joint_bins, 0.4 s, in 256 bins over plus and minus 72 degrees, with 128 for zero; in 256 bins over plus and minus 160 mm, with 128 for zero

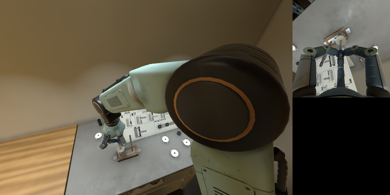R joints -31 14 107 -5 52 3, 378 228 1019, -1 0 -100, 86 50 -1, 16, tips 0 -18 132, 13 7 131, -14 6 132. Torso joints 273. Base. Camera 54 184 1534, 74 -24 -63, -30 -95 0

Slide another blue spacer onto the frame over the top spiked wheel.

128 130 129 128 125 128 2 128 124 130 133 131 132 123 131 133 128 128 128 128
